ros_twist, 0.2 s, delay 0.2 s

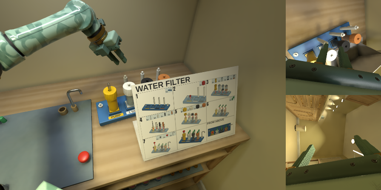R -191 -203 744, -79 54 29, 0 -47 88, 110. L 584 286 1110, 34 -36 -87, 5 -91 40, 29. Base. Camera 127 27 1422, 67 23 -71, 33 -94 0

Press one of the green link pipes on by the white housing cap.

right_twist: {linear: {x: 0.000, y: 0.000, z: 0.000}, angular: {x: 0.00, y: 0.00, z: 0.00}}
right_gripper: {position: 0.110}
left_twist: {linear: {x: -0.030, y: 0.275, z: -0.065}, angular: {x: 0.17, y: -0.02, z: 1.37}}
left_gripper: {position: 0.029}
cmd_vel: {linear: {x: 0.000, y: 0.000}, angular: {z: 0.00}}
